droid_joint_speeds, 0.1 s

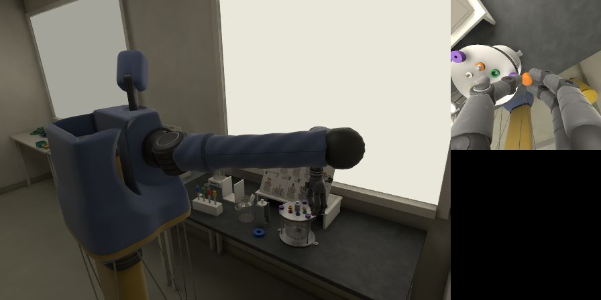R joints 109 68 -119 114 -77 2 -105, 633 -487 221, 0 1 -100, -51 -86 -1, 9, tips 0 -17 176, 15 15 178, -15 13 177. Torso joints 808. Base. Camera -449 -1109 954, 63 71 -33, 73 -68 -6

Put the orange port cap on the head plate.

[0.10, -0.39, 0.00, -0.13, 0.02, 0.19, -1.30, 1.00, 0.000, 0.000, 0.000, 0.000, 0.000, 0.000, 0.000, 0.000, 0.000, 0.003, 0.000, 0.000, 0.00]
